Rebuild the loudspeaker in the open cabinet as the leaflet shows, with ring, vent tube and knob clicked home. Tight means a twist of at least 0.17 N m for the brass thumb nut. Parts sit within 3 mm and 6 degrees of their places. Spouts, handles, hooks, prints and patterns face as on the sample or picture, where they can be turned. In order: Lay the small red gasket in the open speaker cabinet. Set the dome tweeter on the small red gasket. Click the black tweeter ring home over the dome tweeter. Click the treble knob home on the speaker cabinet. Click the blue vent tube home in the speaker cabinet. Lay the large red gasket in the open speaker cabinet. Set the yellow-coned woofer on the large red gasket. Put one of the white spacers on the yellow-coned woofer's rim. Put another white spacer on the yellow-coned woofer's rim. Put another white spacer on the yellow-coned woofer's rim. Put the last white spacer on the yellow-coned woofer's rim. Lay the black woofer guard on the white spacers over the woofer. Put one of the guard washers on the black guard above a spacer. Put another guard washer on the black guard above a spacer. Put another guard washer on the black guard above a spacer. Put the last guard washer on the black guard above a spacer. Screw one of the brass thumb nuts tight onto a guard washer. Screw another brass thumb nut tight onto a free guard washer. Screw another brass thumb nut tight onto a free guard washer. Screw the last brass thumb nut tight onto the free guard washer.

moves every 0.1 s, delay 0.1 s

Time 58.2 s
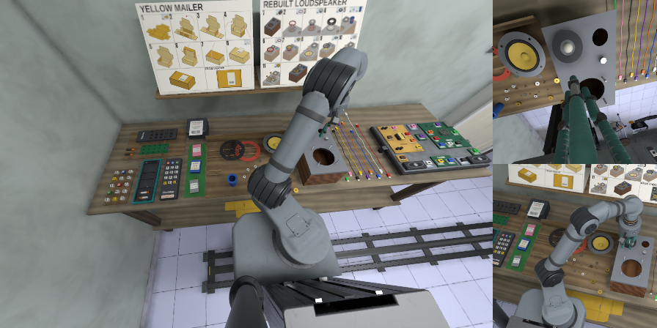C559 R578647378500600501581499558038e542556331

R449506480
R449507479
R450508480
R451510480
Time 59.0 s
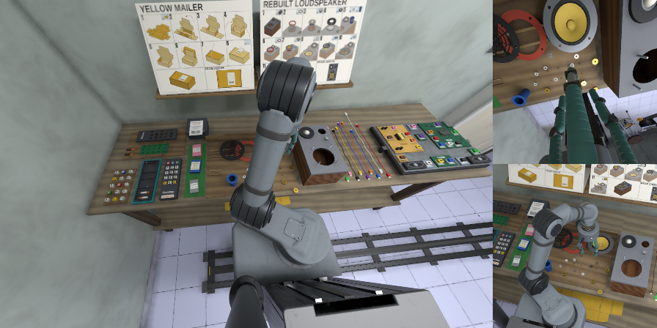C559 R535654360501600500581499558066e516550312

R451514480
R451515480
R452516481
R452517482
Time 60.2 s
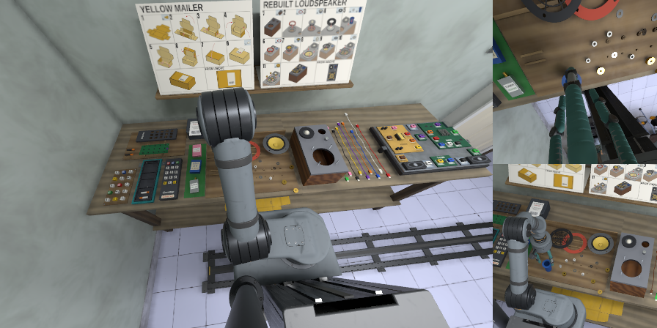C559 R485672340501600500581500558066e493554303

hold
hold
hold
hold
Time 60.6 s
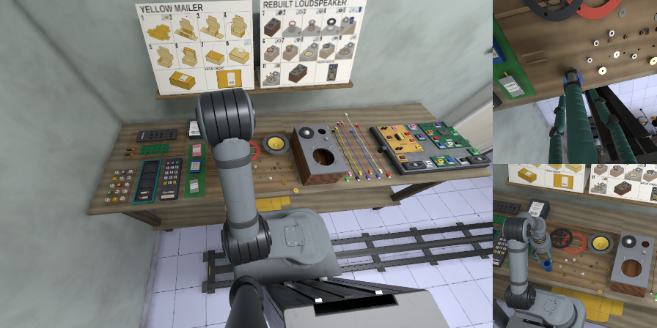C559 R485673340500600500581500558066e493554303

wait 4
R499505500
R499511499
R498515499
R498516499
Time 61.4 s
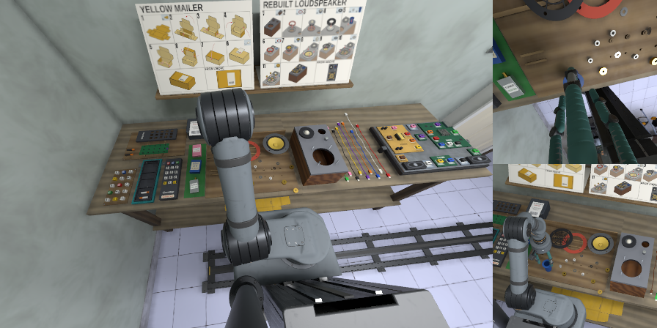C559 R485675340500600500581500558066e493555305

R499514499
R500509500
R500504501
R500502500
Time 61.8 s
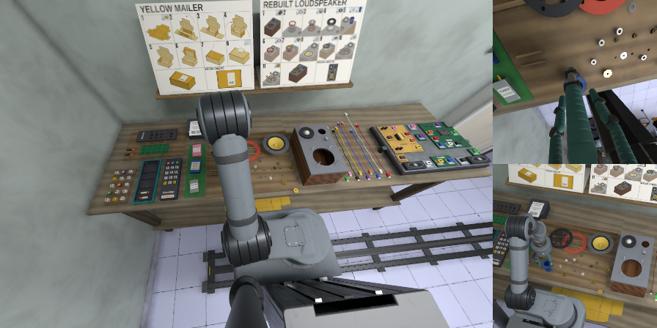C559 R484681340500600500581500558066e491559308

hold
R500500500500500500478
hold
hold
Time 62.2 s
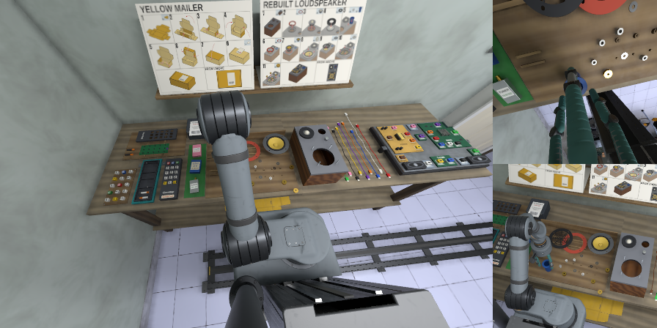C559 R484681340500600500581500558066e491559308

hold
hold
hold
hold
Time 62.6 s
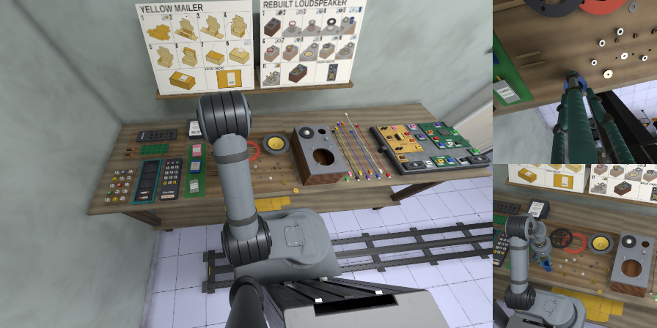C559 R484681340500600500581500558050e491559308

hold
R500500500500500500490
hold
hold
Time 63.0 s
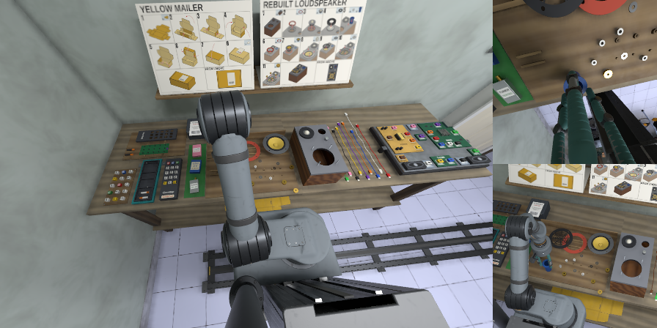C559 R484681340500600500581500558050e491559308

hold
hold
R502494500
R505486502
R513476507
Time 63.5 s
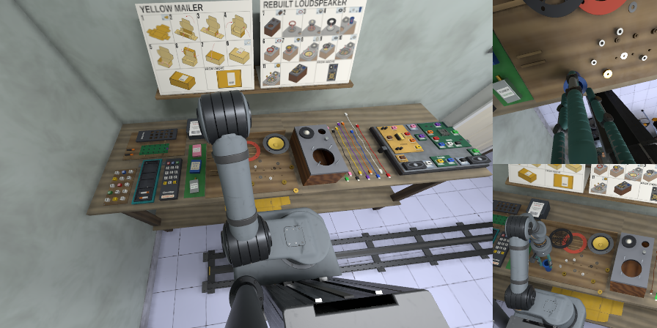C559 R484680340500600500581500558050e492558307

R523469513e515488491
R533468518
R540470521
R544473523
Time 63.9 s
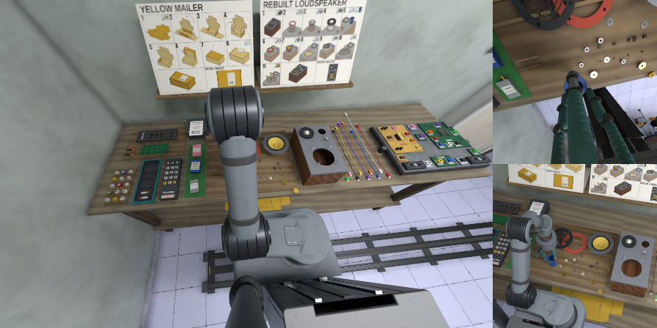C559 R496667346500600500581500558050e500552304

R545476524
R546478524
R546479525
R546480525
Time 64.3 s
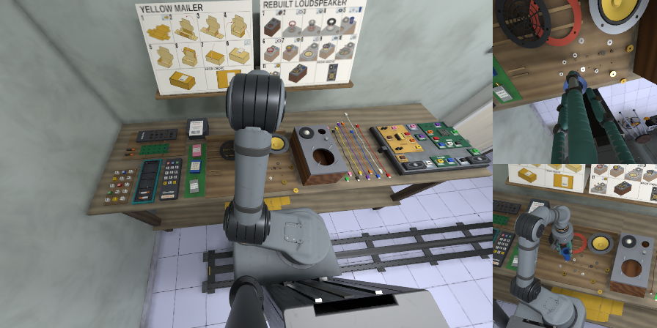C559 R515656356500600500581500558050e509550309

R547481525
R547482525
R547483525
R547484525
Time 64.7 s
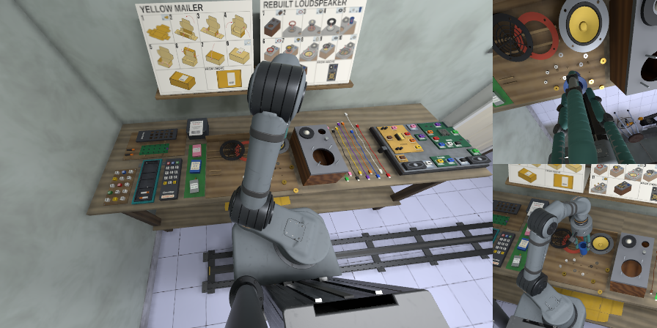C559 R533649366500600500581500558050e517550316

R548485526e527509524
R548487526e528511524
R548488525
R548488526
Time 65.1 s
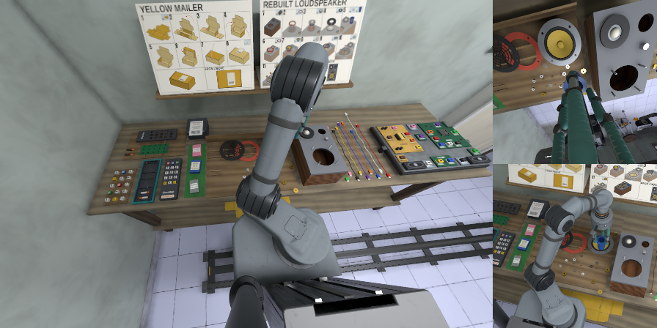C559 R556641378500600499581500558050e532554329

R549489526
R549492526
R549494526
R549496526
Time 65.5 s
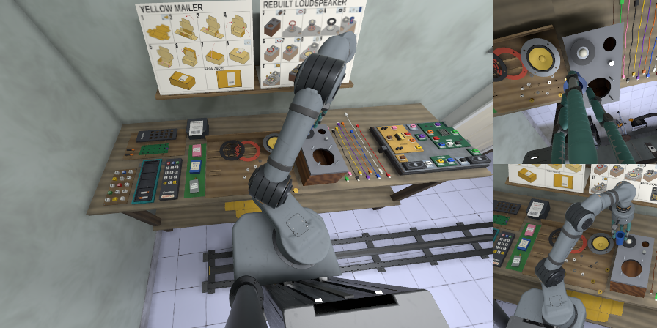C559 R577637389500600499581501558050e549560341

R549499527
R546506525
R540513521
R528518515
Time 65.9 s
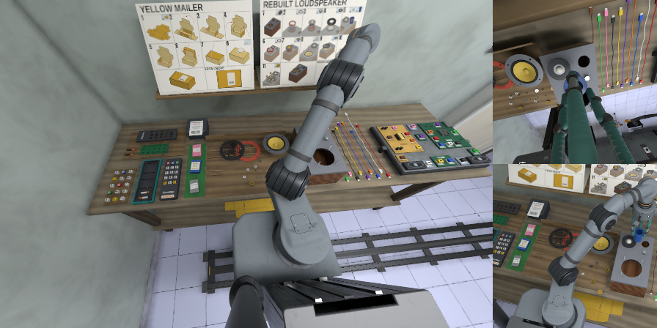C559 R597638400500600499581501558050e568570352

R515519509
R505515505e502511504
R501510502e498508502
R500508500
